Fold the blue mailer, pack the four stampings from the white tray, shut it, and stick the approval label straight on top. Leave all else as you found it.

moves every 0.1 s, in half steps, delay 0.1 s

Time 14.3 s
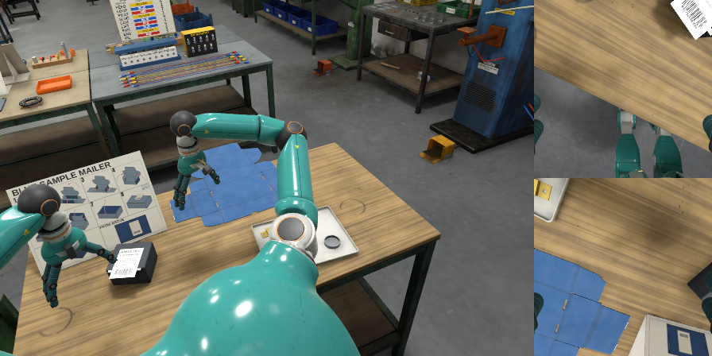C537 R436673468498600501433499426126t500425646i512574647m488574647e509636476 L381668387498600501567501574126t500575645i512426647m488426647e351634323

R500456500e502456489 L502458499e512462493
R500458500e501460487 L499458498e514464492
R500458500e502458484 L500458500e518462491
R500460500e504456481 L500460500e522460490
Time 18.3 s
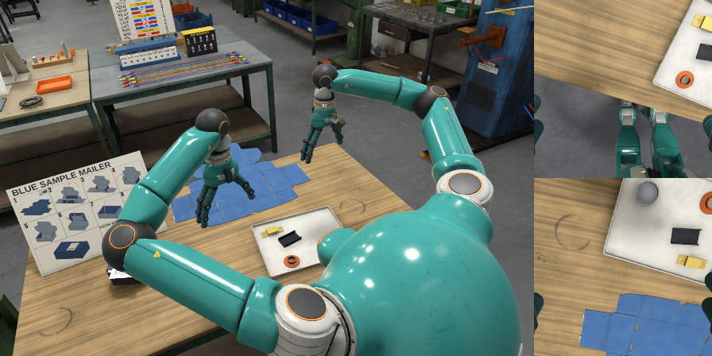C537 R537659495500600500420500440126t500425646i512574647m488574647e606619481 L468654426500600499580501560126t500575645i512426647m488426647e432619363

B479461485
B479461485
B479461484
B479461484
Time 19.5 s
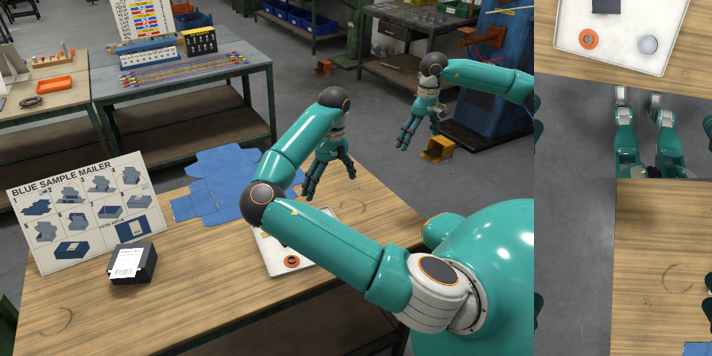C537 R614659502500600500412500452126t500425646i512574647m488574647e680619478 L535654443499600499588501548126t500575645i512426647m488426647e491619386

B483467488
B484469488
B484471488
B485472489
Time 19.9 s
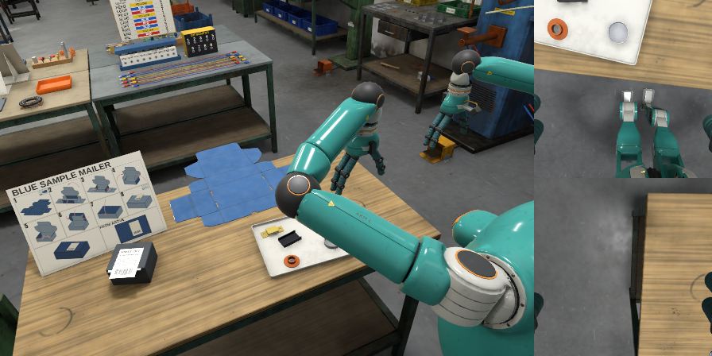C537 R635659502500600500411500455126t500425646i512574647m488574647e701619476 L555654446499600499589501545126t500575645i512426647m488426647e508619391

B486474489
B487475490
B488476491
B488478492
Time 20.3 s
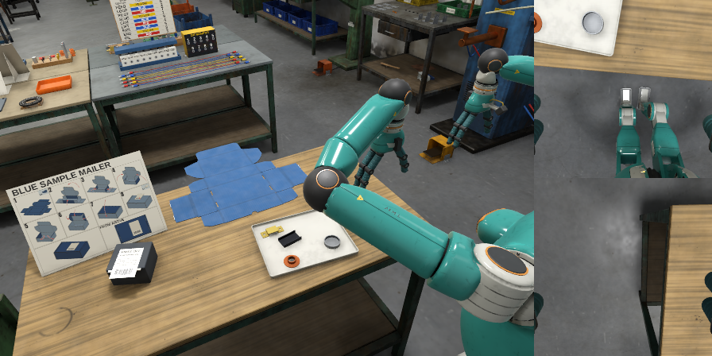C537 R653659501500600500409500458126t500425646i512574647m488574647e718619473 L570654448499600500591501542126t500575645i512426647m488426647e523619394

B489481492
B491483493
B492484494
B493486494
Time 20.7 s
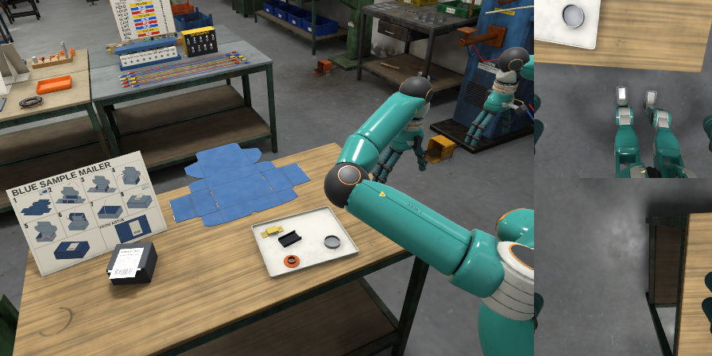C537 R667659500500600501408500460126t500425646i512574647m488574647e733619470 L583654449499600500592501540126t500575645i512426647m488426647e536619397

B494488495
B495490496
B496492497
B497495498
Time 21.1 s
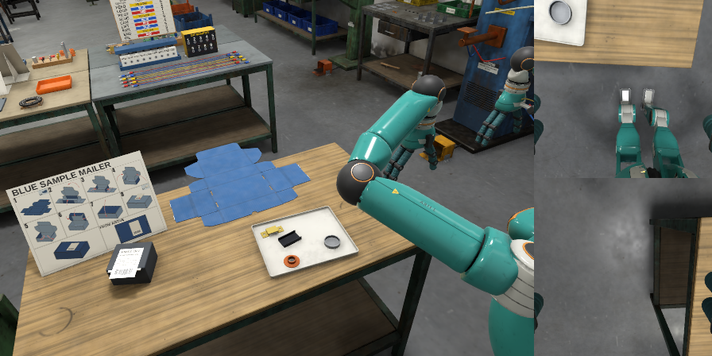C537 R673659500500600500408500462126t500425646i512574647m488574647e738619469 L589654450499600500592501538126t500575645i512426647m488426647e540619398

B498497499
hold
B500499501
B500497503
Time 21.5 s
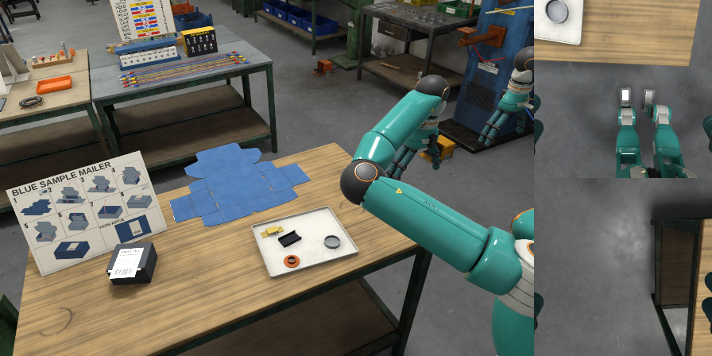C537 R675659500500600500408500462126t500425646i512574647m488574647e740619468 L590654450499600500592501538126t500575645i512426647m488426647e542619398

B500495506
B500493509
B499491511
B499489513
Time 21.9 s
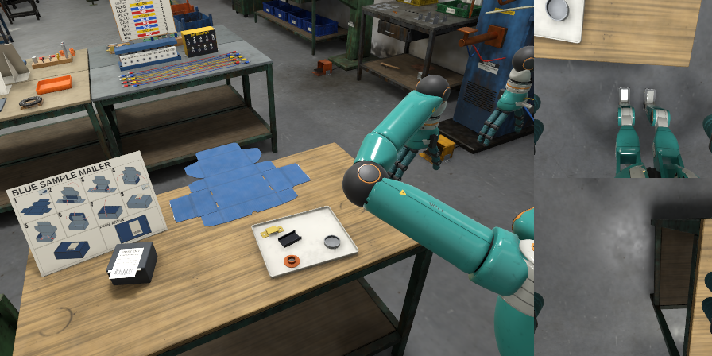C537 R674659501500600500408500460126t500425646i512574647m488574647e740619470 L591654449499600500592501540126t500575645i512426647m488426647e543619397

B500487516
B500485519
B500484521
B500482522
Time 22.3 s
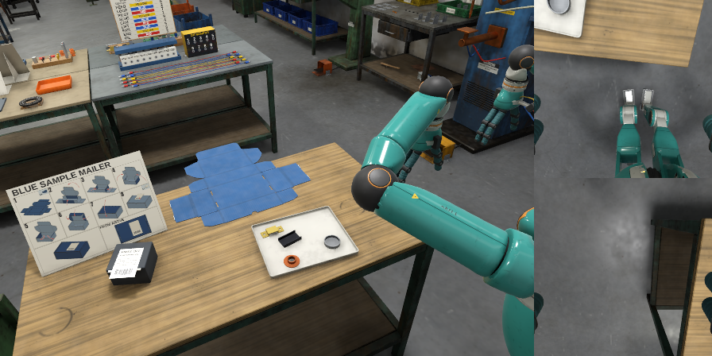C537 R672659504500600500411500455126t500425646i512574647m488574647e740619476 L592654448500600500589501545126t500575645i512426647m488426647e547619393

B500480524
B500479527
B500477530
B500475532
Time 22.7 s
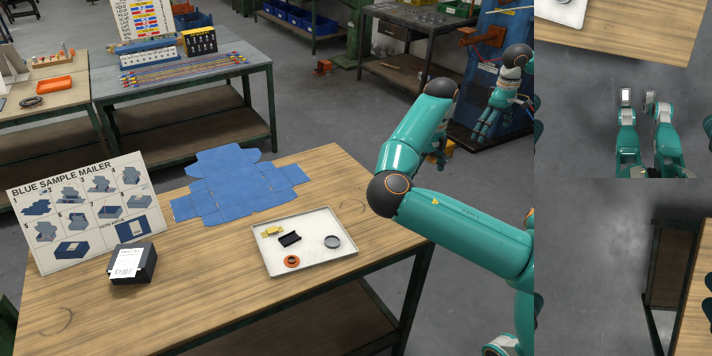C537 R669659508500600500415500447126t500425646i512574647m488574647e739619488 L594654445500600500585501553126t500575645i512426647m488426647e555619386

B501474533
B501472534
B500471536
B500470539
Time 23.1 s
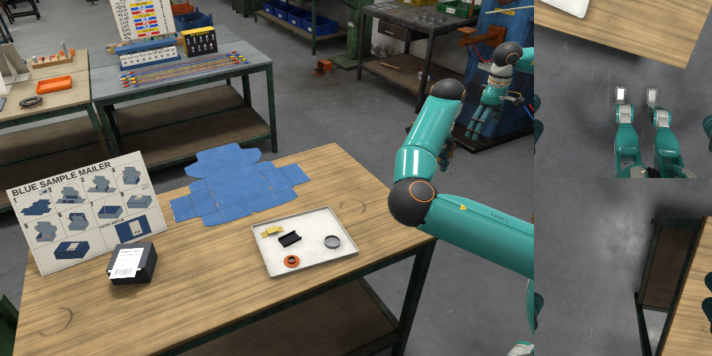C537 R665659513500600500421500438126t500425646i512574647m488574647e737619501 L597654443500600500579501562126t500575645i512426647m488426647e565619380

B500468540
B501467541
B501466543
B501465545
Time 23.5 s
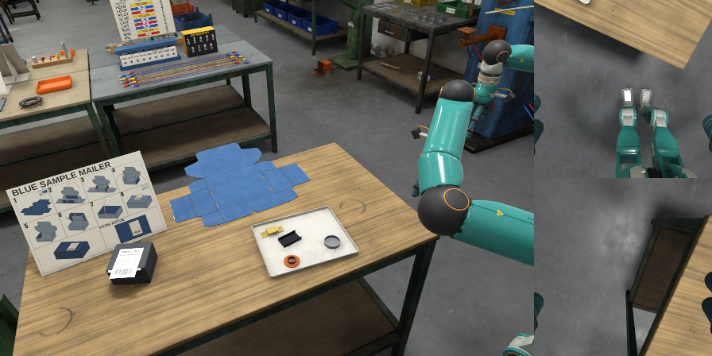C537 R661659518500600500429500430126t500425646i512574647m488574647e734619512 L601654440500600500571501570126t500575645i512426647m488426647e574619375

B501464545
B501464546
B500463547
B500462548
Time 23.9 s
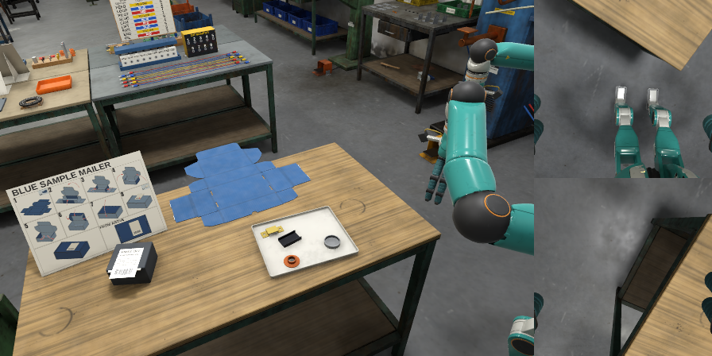C537 R653659523500600500439500421126t500425646i512574647m488574647e727619527 L605654437500600500561501580126t500575645i512426647m488426647e588619369

B501461549
B501461549
B501461549
B501461550
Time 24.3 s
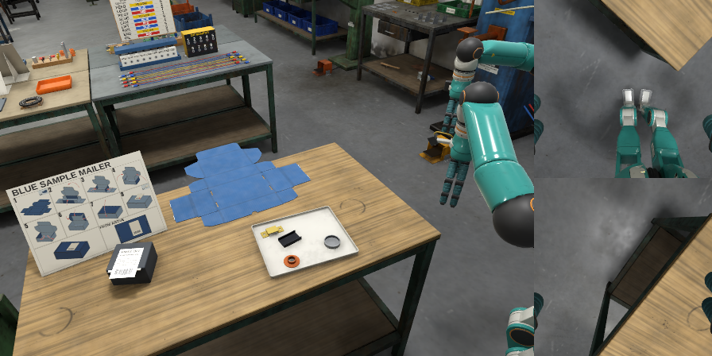C537 R646659528500600500452500412126t500425646i512574647m488574647e718619542 L611654436500600499548501588126t500575645i512426647m488426647e604619365

B501460551
B501460550
B501460550
B501460550
